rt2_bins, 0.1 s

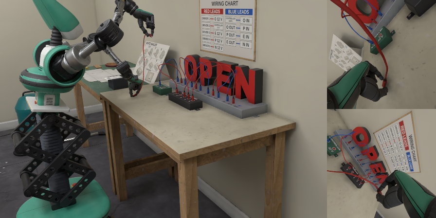R 518 -225 396, 1 -48 -88, 100 5 -1, 1, tips 15 36 123, 16 58 125, 6 45 63, -10 43 56, -22 42 51. L 497 24 19, -11 29 -95, -95 -32 2, 11, tips 15 -28 124, 15 -65 125, 7 -43 74, -10 -40 66, -21 -39 59. Base. Camera -229 -1888 578, 41 86 -31, 89 -45 -6

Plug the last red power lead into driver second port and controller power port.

0 128 128 128 128 128 128 255 128 128 128 128 128 128 128 128 128 128 128 128 128 128 128 128 128 128 129 129 133 224 128 128 128 128 128 128 128 128 128 128 128 128 128 128 128 128 128 128
